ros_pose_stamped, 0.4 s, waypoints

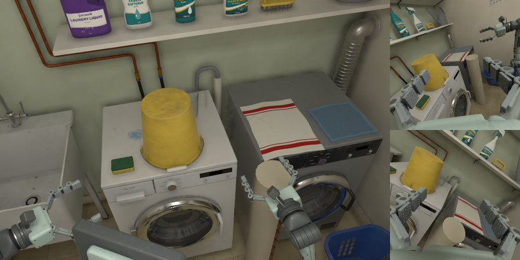R 378 -444 1143, 99 8 -7, 10 -94 33, 116. L 345 58 1200, 45 -89 -7, -89 -44 -9, 116. Camera -186 -160 1887, 72 -11 -68, -20 -98 -5
right_pose: {position: {x: 0.3784, y: -0.4443, z: 1.1432}, orientation: {x: 0.715, y: 0.152, z: 0.677, w: 0.086}}
right_gripper: {position: 0.1160}
left_pose: {position: {x: 0.3451, y: 0.0576, z: 1.2002}, orientation: {x: 0.604, y: -0.412, z: 0.596, w: 0.332}}
left_gripper: {position: 0.1160}

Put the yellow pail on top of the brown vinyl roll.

right_pose: {position: {x: 0.3918, y: -0.4417, z: 1.1382}, orientation: {x: 0.713, y: 0.172, z: 0.673, w: 0.094}}
right_gripper: {position: 0.0760}
left_pose: {position: {x: 0.3615, y: 0.0558, z: 1.1931}, orientation: {x: 0.601, y: -0.426, z: 0.598, w: 0.315}}
left_gripper: {position: 0.0760}
